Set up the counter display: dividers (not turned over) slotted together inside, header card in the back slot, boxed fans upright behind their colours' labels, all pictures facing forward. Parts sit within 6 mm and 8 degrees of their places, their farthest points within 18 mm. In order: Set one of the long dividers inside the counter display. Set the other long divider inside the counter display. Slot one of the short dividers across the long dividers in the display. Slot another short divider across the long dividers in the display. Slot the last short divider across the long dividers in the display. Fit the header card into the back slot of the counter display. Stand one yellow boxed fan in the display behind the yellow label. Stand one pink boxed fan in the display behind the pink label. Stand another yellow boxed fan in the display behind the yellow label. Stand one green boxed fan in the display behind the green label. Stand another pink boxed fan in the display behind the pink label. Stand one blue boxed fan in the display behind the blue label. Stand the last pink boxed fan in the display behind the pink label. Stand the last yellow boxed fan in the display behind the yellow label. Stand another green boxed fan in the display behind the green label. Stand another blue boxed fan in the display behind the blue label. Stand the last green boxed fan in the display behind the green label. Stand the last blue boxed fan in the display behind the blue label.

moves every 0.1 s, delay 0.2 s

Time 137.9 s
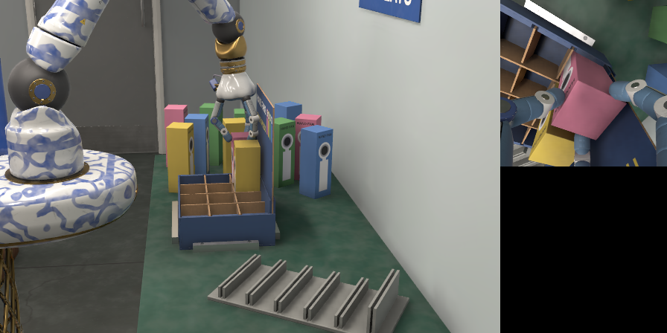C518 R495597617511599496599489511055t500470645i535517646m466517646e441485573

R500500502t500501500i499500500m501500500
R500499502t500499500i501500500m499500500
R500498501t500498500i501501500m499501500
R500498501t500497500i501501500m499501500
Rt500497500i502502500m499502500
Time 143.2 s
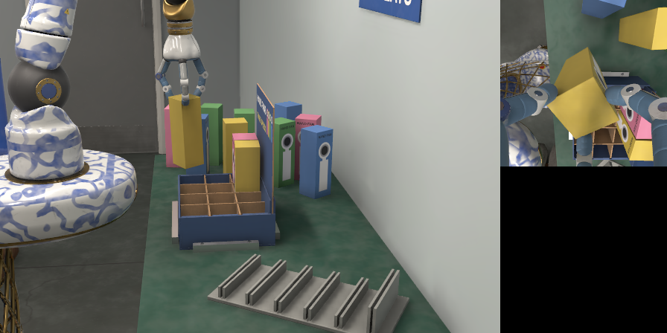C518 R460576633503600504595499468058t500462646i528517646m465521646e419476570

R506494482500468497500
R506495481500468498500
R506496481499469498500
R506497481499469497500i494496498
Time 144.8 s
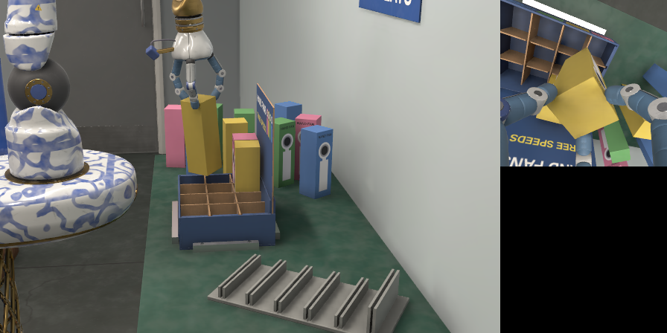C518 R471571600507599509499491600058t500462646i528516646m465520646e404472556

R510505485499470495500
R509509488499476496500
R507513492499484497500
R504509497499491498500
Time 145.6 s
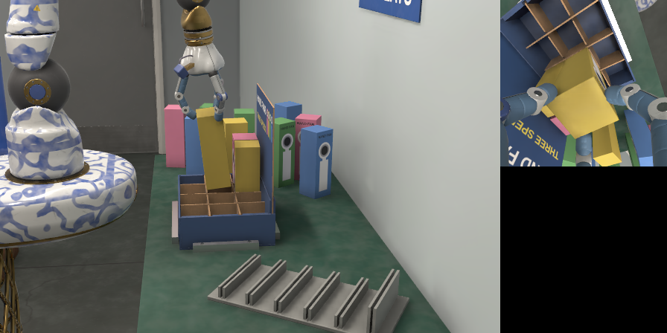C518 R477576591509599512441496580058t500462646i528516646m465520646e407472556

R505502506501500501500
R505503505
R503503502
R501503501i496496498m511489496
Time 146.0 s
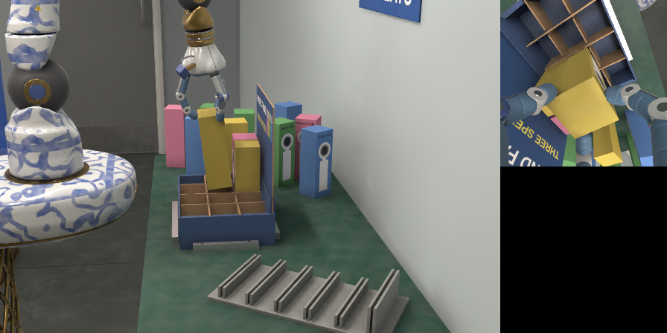C518 R478577592509599512441496580058t500462646i528516646m465520646e409472556

R500504500
R497503499
R495500498
R496499497
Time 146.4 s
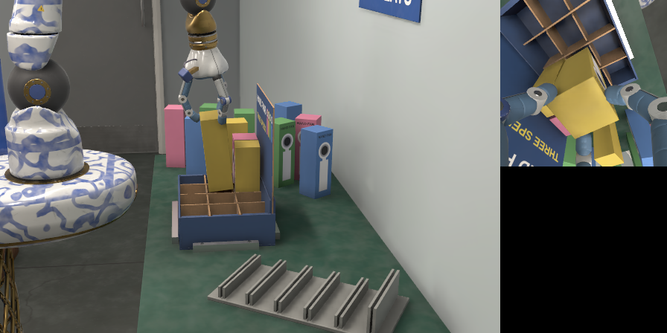C518 R479579593508599512441495580058t500461646i529516646m465520646e411472557

R499501497
R503506502498500502500
R507511508496500504500
R511518512493500505500
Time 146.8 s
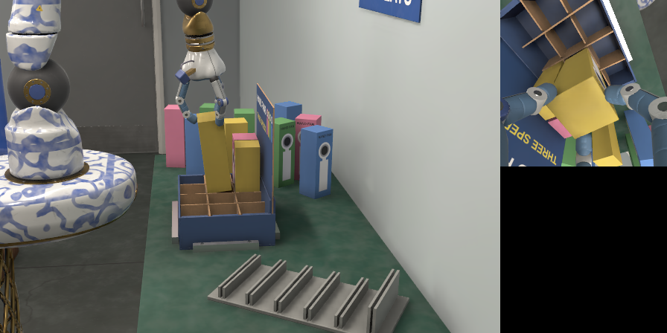C518 R477579592509599512441495580058t500461646i529516646m466520646e410472556

R512524513492500505500
R508527510495500504500
R503526505498500502500
R500519501
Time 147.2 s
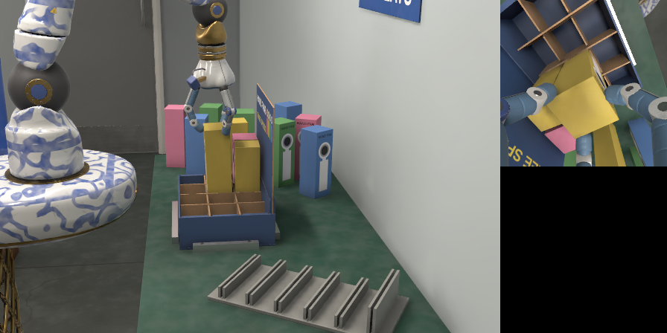C518 R481587596502600503441498581058t500461646i529516646m466520646e423475561

R499511500500500500500
R500504500
hold
hold
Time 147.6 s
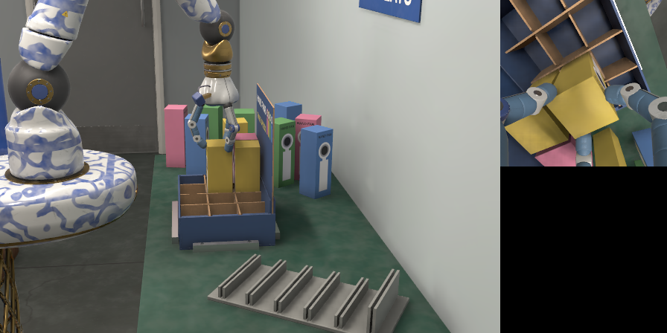C518 R482596597499600501441499581058t500461646i529516646m466520646e431478564

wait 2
R499500500t500505499i498499500m505494499
Rt500499500i499500500m501500500
R499498500i501500500m499500500
R499497499t500499500i502501500m499501500
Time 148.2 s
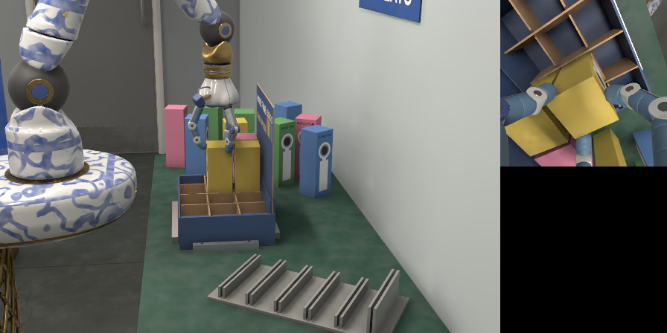C518 R482596597500600502441499581058t500461646i529516646m465520646e431478564

Rt500499500i502501500m498501500
R499499500t500498500i503502500m498501500
Rt500494500i509506500m494503500
Rt500496500m496502500
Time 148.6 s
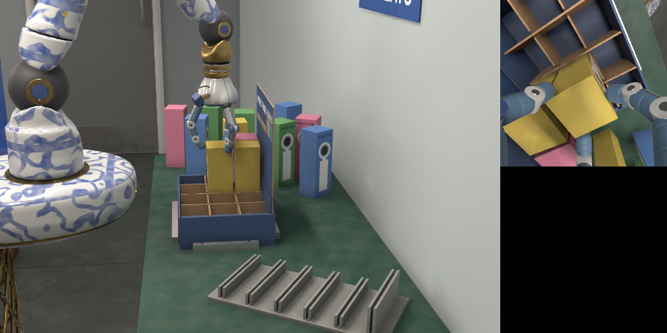C518 R482596597500600502441499581063t500459647i531517646m463522647e430478564

Rm498501500
R500493500i503502500m501499500
R500483500
R500478500
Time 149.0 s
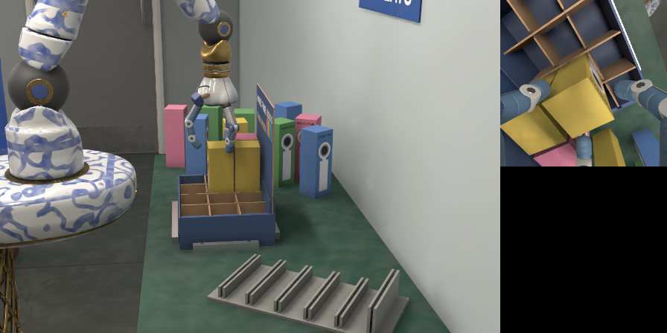C518 R481595597500600502441499581075t500454647i538522646m459524647e430478564

R500477500
R500483500
hold
hold
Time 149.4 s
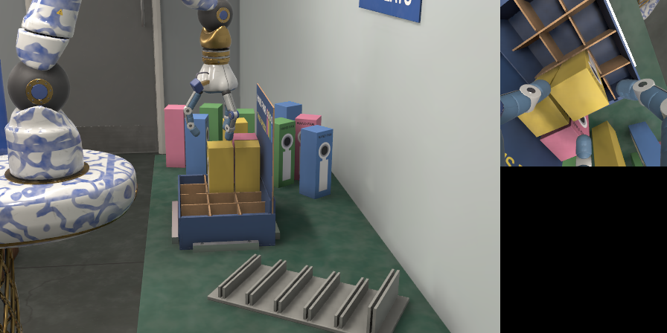C518 R481587597500600502441499581075t500454647i540522646m460523647e425476562

R500500500
B500502500
B501508500
B503517500
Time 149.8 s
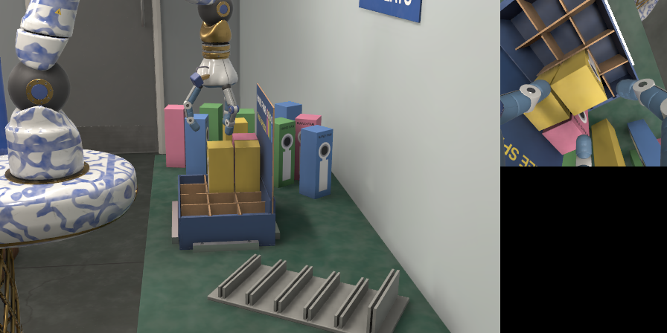C518 R481585597500600501441499581075t500454647i540522646m460523647e424476562

B505526500
B506533500
R500500501 B507539500
B508545499
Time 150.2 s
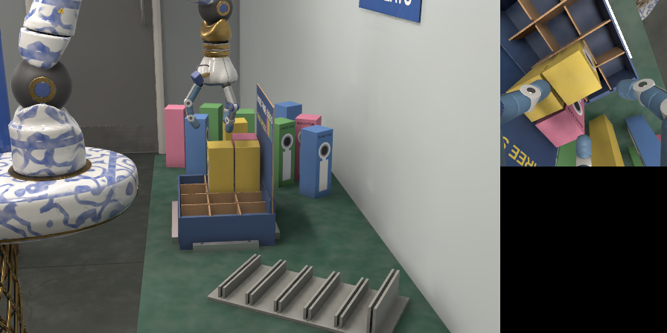C518 R481585604500600502441498581075t500454647i540522646m460523647e424476568

B509550499
B510553500
B510554500
B510555500
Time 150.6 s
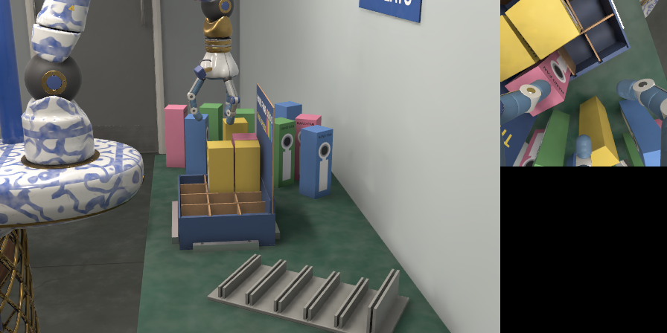C518 R482585623500600502441499581075t500454647i540522646m460523647e424476588

B510554499
B509551499
B508548500
B508543500
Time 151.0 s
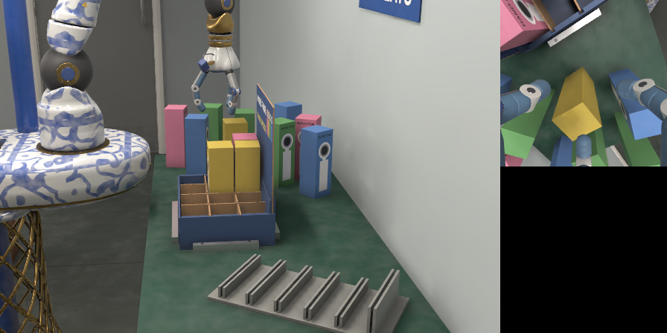C518 R482585647500600501441499581075t500454647i540522646m460523647e425476612

B507538500
B506531500
B504523500
B502515500
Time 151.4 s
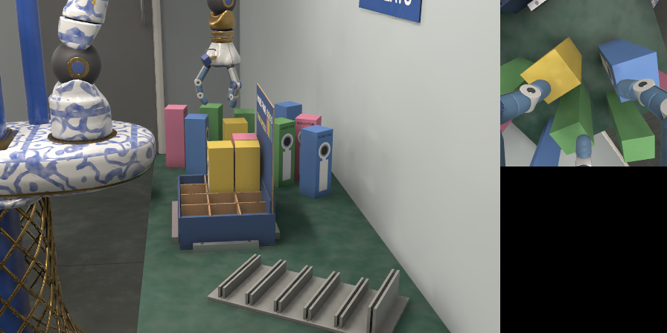C518 R482585667500600501441499581075t500454647i540522646m460523647e425476631

hold
hold
hold
hold
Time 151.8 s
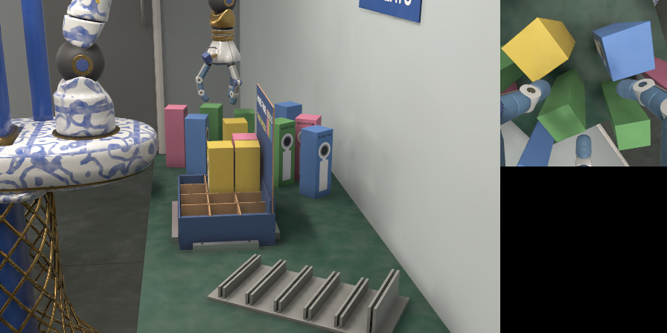C518 R482585674500600501441499581075t500454647i540522646m460523647e425476638

hold
R510500495t500495500i504503500m496502500
R521501489501499501500t500491500i507505500m493504500
R533501484
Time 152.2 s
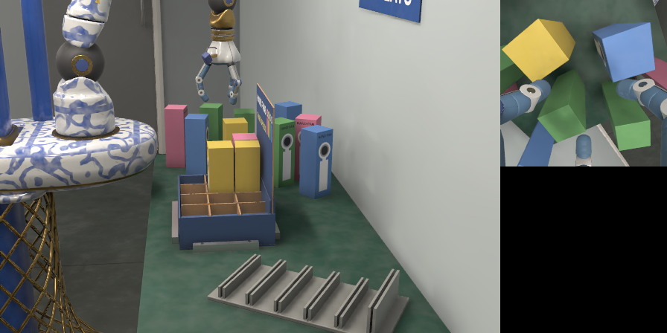C518 R482585674500600501441499581075t500454647i540522646m460523647e425476638

R542500481502498501500t500496500
R546499478503497502500
R548500477503497502500i501500500
R548502477503497502500
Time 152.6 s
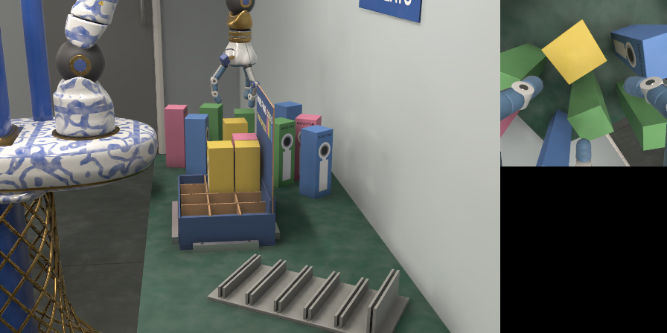C518 R495585667498600503440496580091t500446647i546527646m454527647e434479637

R544506479502498501500
R533512484502498501500
R520516491
R509511497
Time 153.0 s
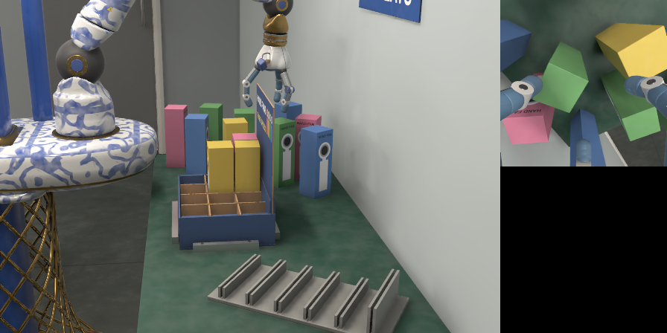C518 R516586658494600507437490577091t500446647i547527646m453527647e449487634

R502504499
hold
hold
R500505500500499500500t500503500i497499500m502499500
